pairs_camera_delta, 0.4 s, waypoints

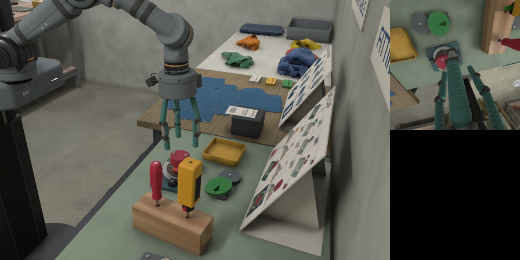R -41 29 977, 3 90 44, 17 43 -89, 74. Base. Camera 646, 3 -88 -47

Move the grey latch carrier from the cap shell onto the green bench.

position x=-5 y=+24 z=+69 rotation rx=+1.8 ry=-3.0 rz=+2.1 | base forward=+0 left=+0 turn_left=+0.0
